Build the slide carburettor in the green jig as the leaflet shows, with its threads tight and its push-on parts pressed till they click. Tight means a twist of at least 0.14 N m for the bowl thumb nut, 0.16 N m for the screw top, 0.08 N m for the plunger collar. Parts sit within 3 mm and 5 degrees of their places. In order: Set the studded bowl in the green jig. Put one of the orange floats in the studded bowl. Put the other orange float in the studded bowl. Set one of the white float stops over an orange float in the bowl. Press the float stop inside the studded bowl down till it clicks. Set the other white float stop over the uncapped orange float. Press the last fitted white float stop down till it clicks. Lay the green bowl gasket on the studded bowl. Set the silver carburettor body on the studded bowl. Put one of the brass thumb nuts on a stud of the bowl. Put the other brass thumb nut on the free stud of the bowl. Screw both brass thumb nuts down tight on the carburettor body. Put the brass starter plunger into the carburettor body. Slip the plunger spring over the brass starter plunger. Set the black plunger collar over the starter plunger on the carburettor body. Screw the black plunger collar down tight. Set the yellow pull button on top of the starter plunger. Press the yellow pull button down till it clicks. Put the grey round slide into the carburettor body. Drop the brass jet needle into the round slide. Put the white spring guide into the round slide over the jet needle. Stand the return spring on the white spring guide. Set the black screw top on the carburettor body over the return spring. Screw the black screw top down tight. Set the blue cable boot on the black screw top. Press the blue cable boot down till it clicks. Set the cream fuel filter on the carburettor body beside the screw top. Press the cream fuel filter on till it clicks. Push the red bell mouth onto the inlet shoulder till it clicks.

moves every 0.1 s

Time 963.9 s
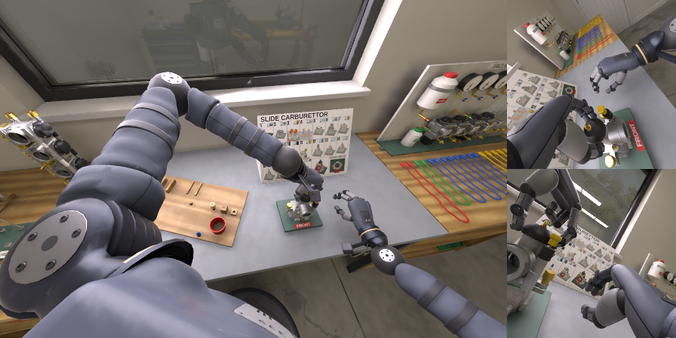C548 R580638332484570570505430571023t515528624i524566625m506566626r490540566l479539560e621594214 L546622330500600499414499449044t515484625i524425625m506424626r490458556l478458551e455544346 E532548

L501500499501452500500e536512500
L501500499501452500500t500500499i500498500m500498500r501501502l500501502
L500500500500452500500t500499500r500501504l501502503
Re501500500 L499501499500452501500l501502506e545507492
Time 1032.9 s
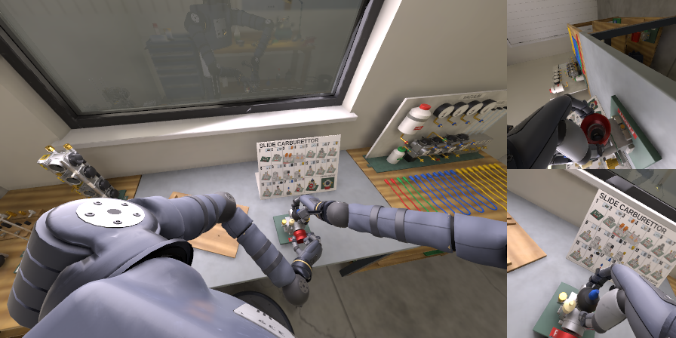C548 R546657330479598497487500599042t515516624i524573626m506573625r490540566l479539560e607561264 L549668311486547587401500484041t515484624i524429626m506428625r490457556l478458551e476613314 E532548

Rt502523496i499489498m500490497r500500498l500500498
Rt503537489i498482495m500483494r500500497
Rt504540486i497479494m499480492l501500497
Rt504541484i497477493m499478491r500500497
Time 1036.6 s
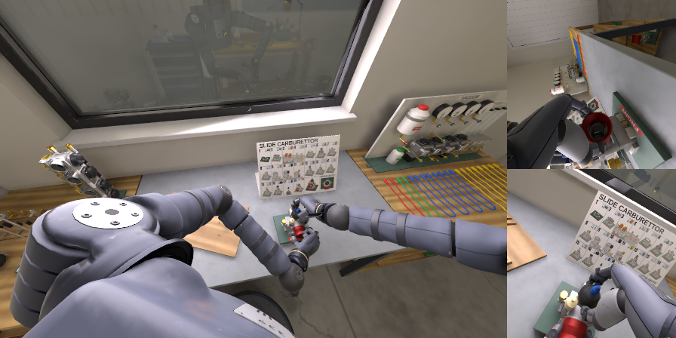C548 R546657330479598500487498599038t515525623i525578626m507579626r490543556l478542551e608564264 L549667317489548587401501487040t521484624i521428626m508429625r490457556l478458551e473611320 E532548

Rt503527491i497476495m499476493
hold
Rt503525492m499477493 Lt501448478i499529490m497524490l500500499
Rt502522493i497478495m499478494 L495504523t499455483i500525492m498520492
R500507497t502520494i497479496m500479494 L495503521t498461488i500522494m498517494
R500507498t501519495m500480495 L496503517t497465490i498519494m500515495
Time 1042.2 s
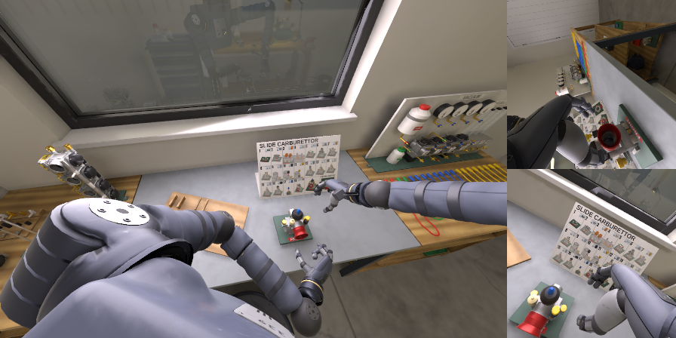C548 R566637334479598497485500599058t515510624i524583626m507584626r490540566l479540559e608534262 L551661297485546587402500483068t515495624i524412625m506412626r490460566l478461559e475622302 E532548

hold
hold
hold
hold
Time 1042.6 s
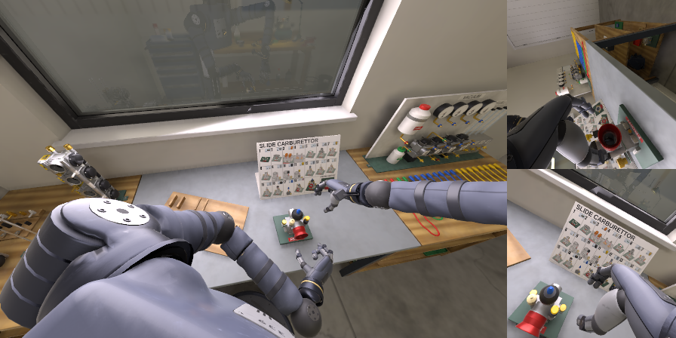C548 R566637334479598497485500599058t515510624i524583626m507584626r490540566l479540559e608534262 L551660297485546587401501483068t515495624i524412625m506412626r490460566l478461559e475622302 E532548

hold
hold
hold
hold
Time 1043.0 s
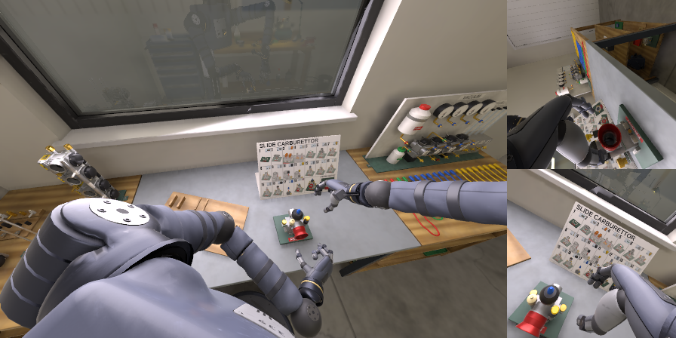C548 R566637334479598497485500599058t515510624i524583626m507584626r490540566l479540559e608534262 L551661297485546587401501483068t515495624i524412625m506412626r490460566l478461559e475622302 E532548

hold
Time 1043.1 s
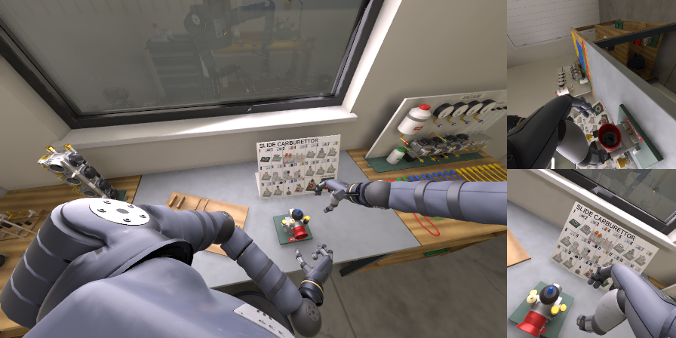C548 R566637334479598497485500599058t515510624i524583626m507584626r490540566l479540559e608534262 L551661297485546587401501483068t515495624i524412625m506412626r490460566l478461559e475622302 E532548

hold
hold
hold
hold
hold
L500500500
done
